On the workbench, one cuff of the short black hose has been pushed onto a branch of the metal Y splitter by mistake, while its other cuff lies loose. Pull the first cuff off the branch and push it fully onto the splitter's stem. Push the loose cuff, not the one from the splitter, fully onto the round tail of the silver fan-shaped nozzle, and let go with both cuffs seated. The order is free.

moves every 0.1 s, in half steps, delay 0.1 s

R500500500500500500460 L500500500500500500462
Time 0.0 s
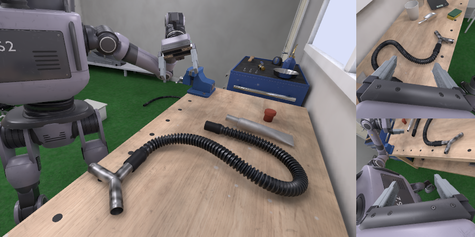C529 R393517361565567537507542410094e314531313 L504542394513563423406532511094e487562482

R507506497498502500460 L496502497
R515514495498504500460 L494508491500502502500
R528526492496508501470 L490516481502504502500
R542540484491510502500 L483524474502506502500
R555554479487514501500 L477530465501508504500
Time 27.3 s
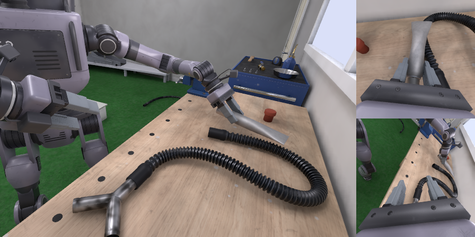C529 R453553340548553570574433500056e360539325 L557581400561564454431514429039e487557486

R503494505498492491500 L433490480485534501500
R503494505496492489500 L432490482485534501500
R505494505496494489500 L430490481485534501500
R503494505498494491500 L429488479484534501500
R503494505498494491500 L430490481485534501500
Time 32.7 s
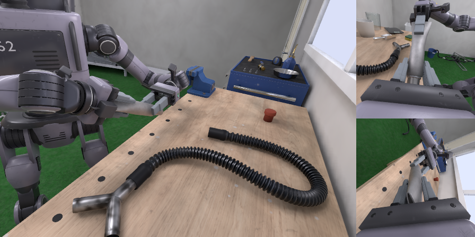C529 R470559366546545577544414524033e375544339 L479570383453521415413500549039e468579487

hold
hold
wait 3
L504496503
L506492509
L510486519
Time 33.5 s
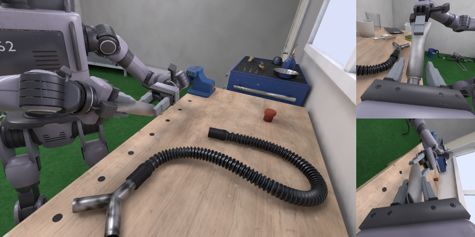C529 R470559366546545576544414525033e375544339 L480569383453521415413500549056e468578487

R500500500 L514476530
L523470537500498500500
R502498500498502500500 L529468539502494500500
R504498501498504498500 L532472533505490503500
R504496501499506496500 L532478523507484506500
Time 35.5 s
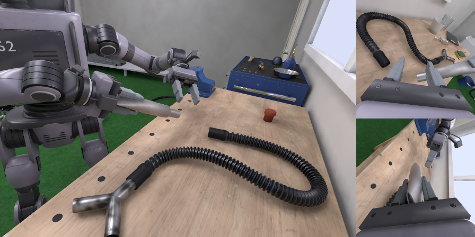C529 R477557367570544557539411521033e368548333 L516565393527550418414475456056e473561499

R508506502499510494500 L536516501512464509500
R508508502497510495500 L536516503512464511500e531478486
R508508502497510495500 L534518505512466511500e535472481
R508512502497510495500 L534520505512466509500e537468479
R508512502497510495500 L534522503512466509500e538468473
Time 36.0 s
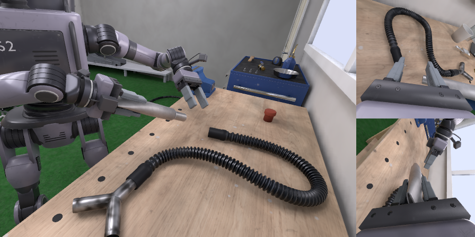C529 R479560367577542549537409520033e366550332 L525569393546562436434475429056e482554494

R508512500497510495500 L534522503514466511500e541462470
R508512500497508495500 L534522505512466511500e539456467
R506514501497508495500 L529520506512468509500
R505510503499508496500 L525518505511472506500
R504508501498506498500 L520514504509478506500
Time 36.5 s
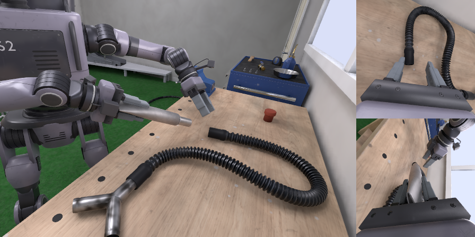C529 R481563368582540541535408519033e365551332 L534575395556573460461481410056e492542486

R502506500498504498500 L514510503505484505500
R502502500 L508506502504490503500
hold
hold
hold
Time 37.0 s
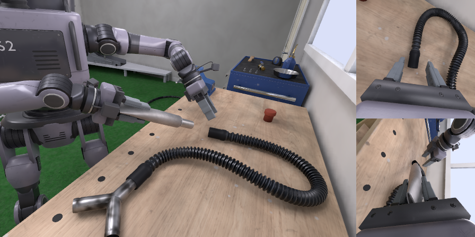C529 R482564368584539538534408519033e365551332 L537577395558575469472483406056e495538483

R500502498 L502510498
R501504496 L505522495
R504508493 L512538492
R506510491 L515548489
R506512493 L515548489
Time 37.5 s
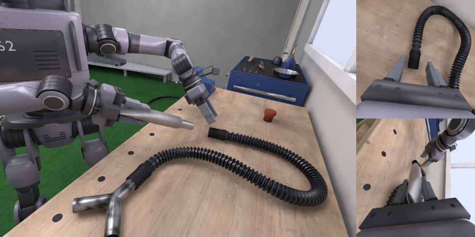C529 R482566366584539538534408519033e365552333 L538583394558576469471483406056e496534481

R504510493 L512544490498500500500
R502506492 L510536492
R501504494 L506526491500502500460
L505516495500500500460
R500502498 L503508496500500500460
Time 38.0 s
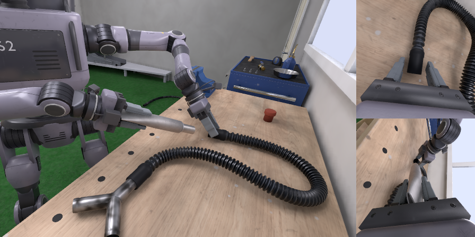C529 R483568365584539539534408519033e366553334 L541593391558575468470483406056e499527476

hold
hold
L500500500500500500465
hold
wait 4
R502498500500502500500 L500492500500500502500
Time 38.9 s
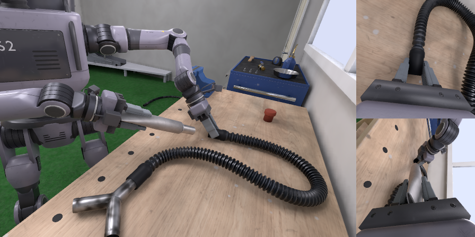C529 R483568365584539539534408519033e366553334 L541594391558575468471483406035e499527475

R502498500500504498500 L500484498500498502500
R501498504498506498500 L501476494497494504500
R501498504496508497500e499490494 L502472488493488505500
R505496505497510495500 L504472480488482508500
R507496506497512493500e501488496 L505476475484478509500
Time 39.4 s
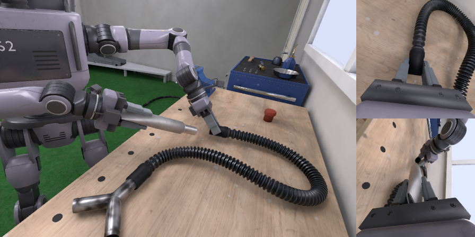C529 R484568365587538532533408519033e366552333 L542588388557576469480477405035e500524473

R506496509497514493500 L505482468482474509500e510466461
R508496510495514493500 L503486466480472508500e509468455
R508496512497512493500e507520514 L497490467482474507500e506476460
R507496507497512493500e505520513 L492488472484478507500
R505496505497510495500e505520513 L484490478487482505500
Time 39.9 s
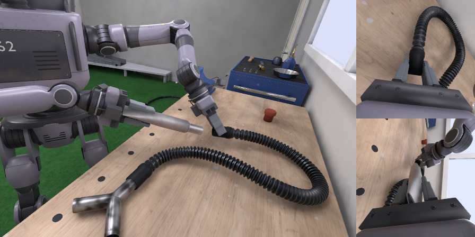C529 R486567368592533520530406518033e367554335 L542585380557576470504461408035e502517463

R505498503498506498500 L480492486491486502500
R504498503498504498500 L481494492496492501500
L485496495498496500500
L490498498498498500500
hold
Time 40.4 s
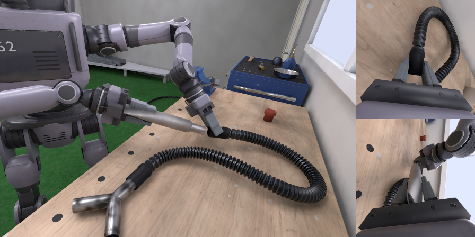C529 R487566368593532516529406518033e367557337 L537584377558576471511457410035e502515461

hold
L494494501
L486490499
L484492497
L486494497
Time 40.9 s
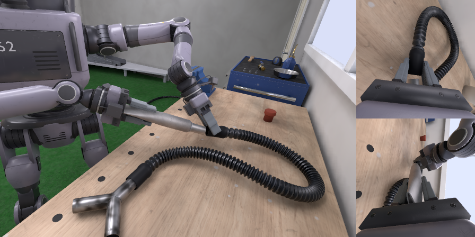C529 R487566368593532516529406518033e367557337 L535582377558576470511457411035e502515461

L490498500
L493502503
L495508503
L493510503500498500500
L493508503500494510500
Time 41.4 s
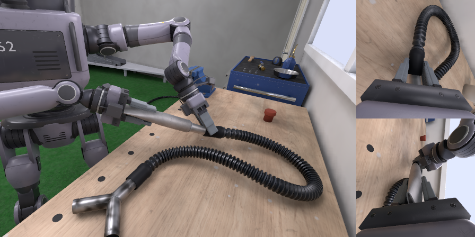C529 R487567368593533517530406518033e367557337 L533584377558576471511457411035e502515461

L493506503500492520500
L493506503499490526500
L491506504498488528500
L489500502499490522500
L486492497499494514500
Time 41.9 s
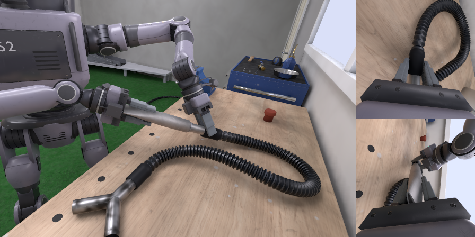C529 R486566368593533517530406518033e367556336 L532585378544586474527460413035e502514460

R504500501 L483490494498498508500
R509504504 L481488494499502506500
R513508505 L479488492499504506500
R513510505 L475488491
L475490491497502505500
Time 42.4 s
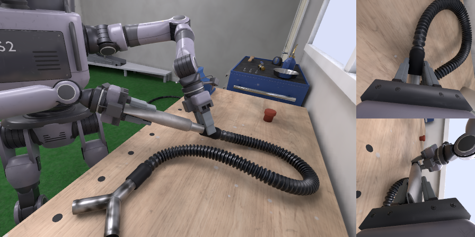C529 R487566368594531516528406518033e367557337 L531583377542587475528461413035e502513460

hold
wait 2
R513510507 L479490494
R517510508 L477490493497504505500
R519512508 L471488490
R523514509 L468486489496506507500
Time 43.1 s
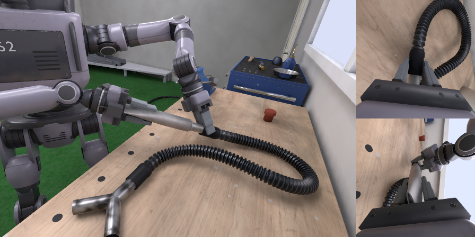C529 R487566368593531516529406518033e367557337 L530583377543587474528460413035e502513460

R525516509500502500500 L464482486
R528516512 L460482486494506509500
R531518510500500500500 L454482484494508509500
R532518511 L452480484
R532518513 L451480482494508511500
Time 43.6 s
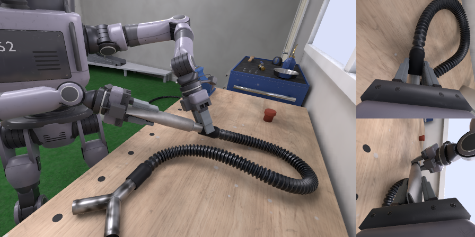C529 R489567369594530517527405517033e368557338 L529582377543586474528460413035e502513460

R530518512 L451480482
hold
R528516512
hold
hold
L456480485494510511500
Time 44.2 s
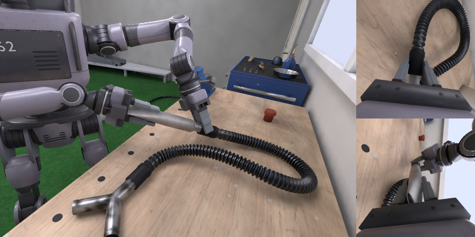C529 R489567369594530516528405518033e369557339 L529582377543586474528460413035e502513460

L457480483494510509500
hold
R526516512 L459484483493508507500
R521514508500500500500 L464486486494506507500
R515510507 L473490490497504505500
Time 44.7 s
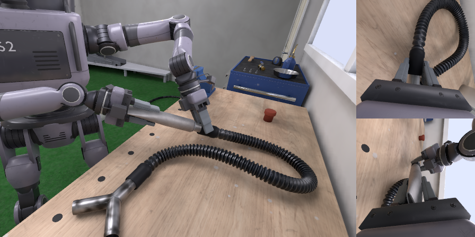C529 R489567369594530516527405518033e369557338 L529582377544586474527459413035e502513460

R507506504 L483496492497502504500
R502502502 L493500496498500502500
R500500502 L500502500500498502500
R496498501 L505504503502498500500
hold
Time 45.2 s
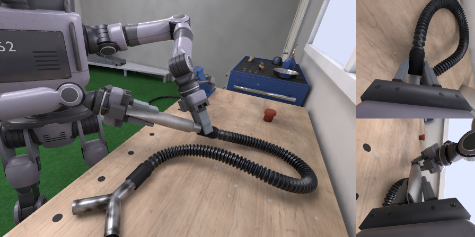C529 R488567368594531516528406518033e368558338 L528582376544586474527459413035e502512459

hold
R500500500
hold
L504502501500498500500
hold
R500500500
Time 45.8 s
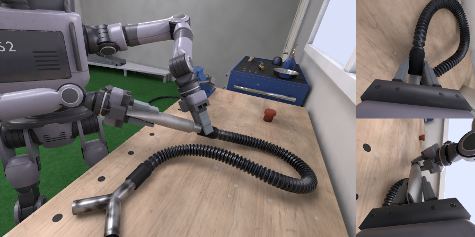C529 R489567368594530516527405518033e368558338 L529583377545586474527460413035e502512459

hold
hold
hold
R500500500
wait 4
R496496499500500500524
R494494501500500502500
R494496501 L502498500
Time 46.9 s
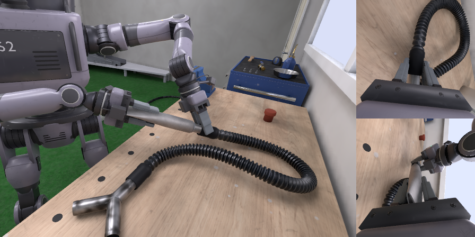C529 R488567368594531516528406518033e368557338 L529583376545586474527460413035e502512459

L502498500
R492498500
R486496497 L498498500498498500500
R471492494 L498498500498500502500
R453486492
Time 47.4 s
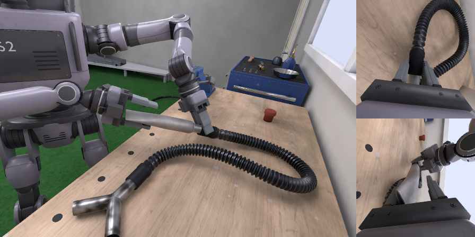C529 R485566368594531516528406518057e366558336 L529582377545585474527459413035e502512459

R438480491
R431478490
R433478490 L504500501502502500500
R439478489 L512502502503504496500
R455482493 L527506508506508491500
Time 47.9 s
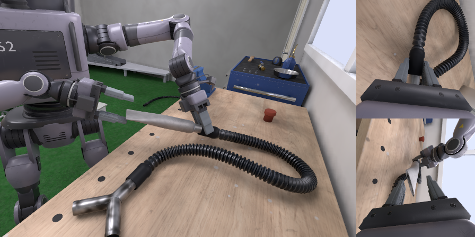C529 R468560365594531516528406518057e352560327 L530582377546585474525460412035e502512459

R472486496500500502500 L542510513511514486500
R486488497502498502500 L556512516514518480500
R494488499502498502500 L562512517515520479500
R496490497 L558516516515520479500
R496492499500500502500 L552520515512516480500
